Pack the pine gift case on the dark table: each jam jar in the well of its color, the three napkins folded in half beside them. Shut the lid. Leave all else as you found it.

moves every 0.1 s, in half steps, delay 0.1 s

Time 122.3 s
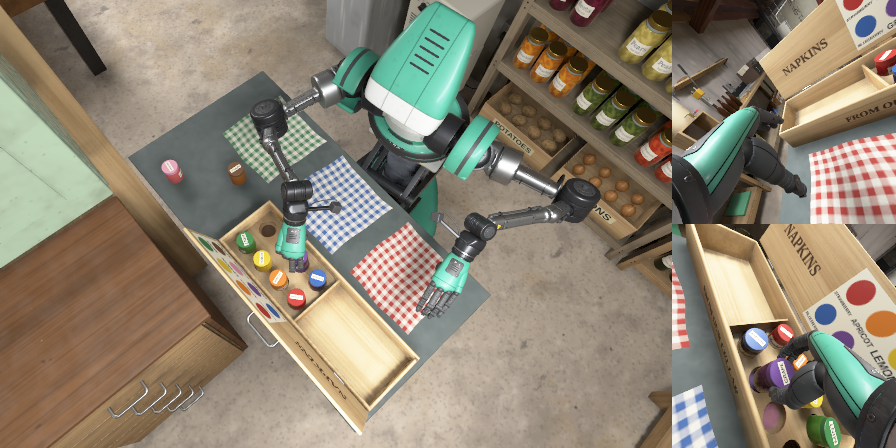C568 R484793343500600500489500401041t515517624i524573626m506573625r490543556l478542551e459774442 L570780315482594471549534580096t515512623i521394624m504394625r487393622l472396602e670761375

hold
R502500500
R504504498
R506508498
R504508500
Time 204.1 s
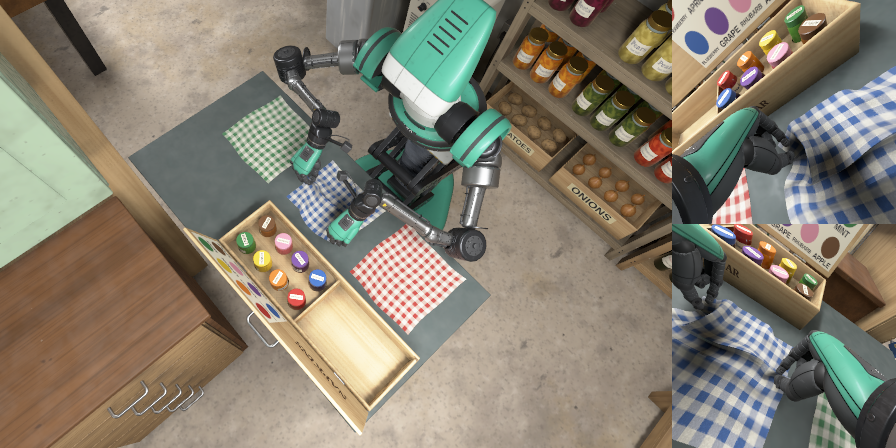C568 R490810411511599491430501429000t515535623i517549624m506545563r490543556l478542551e470789508 L512814368501600509573493568001t515465625i516441625m506457574r490460566l479461559e604798355

L500502502
L500502502
L500504500
L500504498
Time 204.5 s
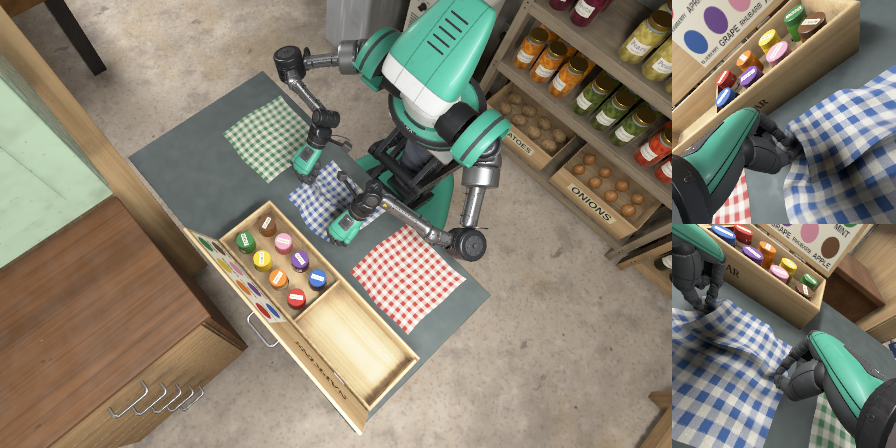C568 R490810411511599491430501429000t515535623i517549624m506545563r490543556l478542551e470789508 L512815368501600509573493568000t515465625i516442625m506457574r490460566l479461559e604798356

L498504494
L495504488
L495502484i500498501
L493502482i499496502
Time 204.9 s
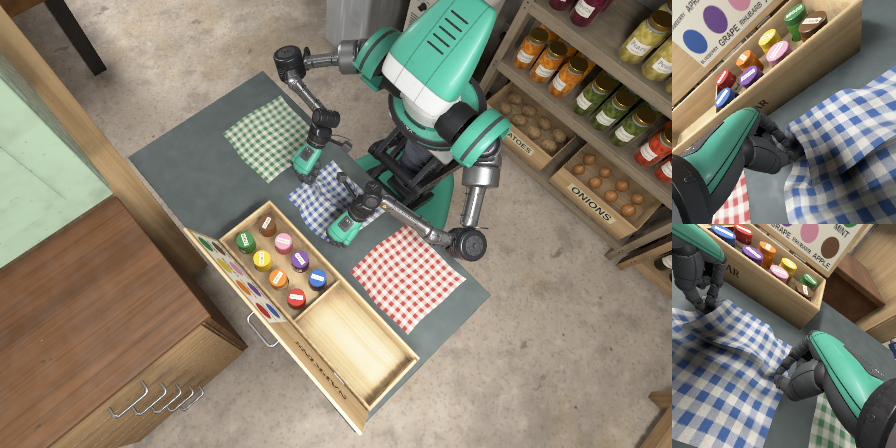C568 R490810411510599491430501429000t515535623i517549624m506545563r490543556l478542551e470789508 L511815367501600509573493568000t515465625i516445624m506457574r490460566l479461559e604798356

L493502482500498500500i499495502
L493502482i499493502
L493502480i499492502
L493502480i498491502
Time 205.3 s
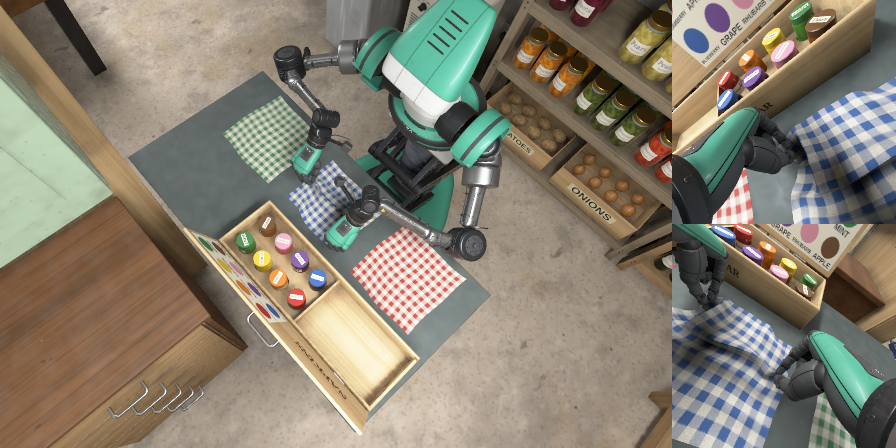C568 R490810411510599491430501429000t515535623i517549624m506545563r490543556l478542551e470789508 L510815363501600509572493569000t515465625i517446625m506457574r490460566l479461559e604798355

L493502482i498490502
L495502482
L493502480i498490502
L493502480i498490502
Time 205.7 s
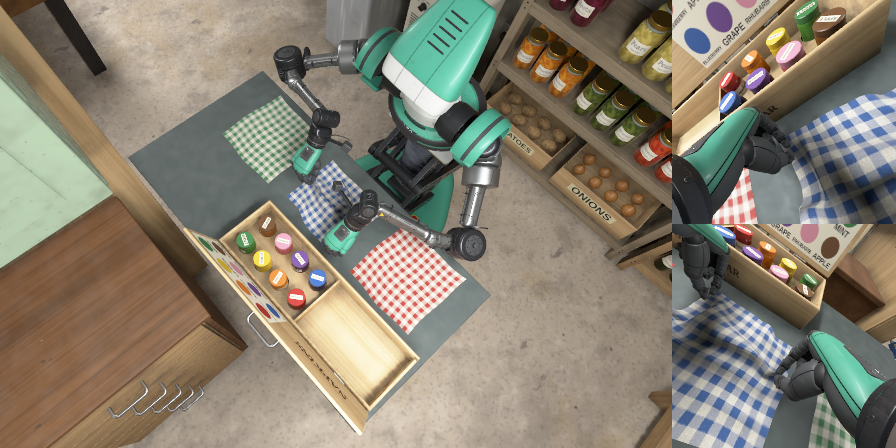C568 R490810411510599491430501429000t515535623i517549624m506545563r490543556l478542551e470789508 L509815360501600509572493569000t515465625i516444625m506457574r490460566l479461559e604797355

hold
L498504494i498490501
hold
hold
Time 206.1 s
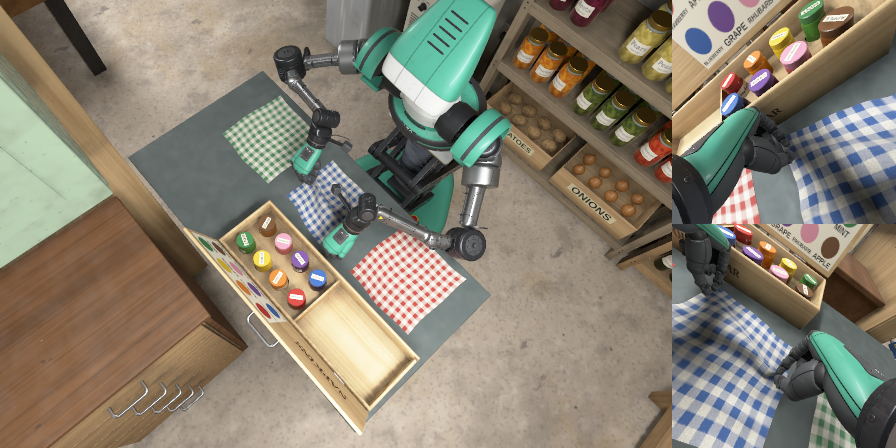C568 R490810411510599491430501429000t515535623i517549624m506545563r490543556l478542551e470789508 L508815358501600509572493569000t515465625i516442625m506457575r490460566l479461559e603797355

hold
L500500498t500506500i498486502
L500496498t500512500i498479501
L500490498t500516499i498472499
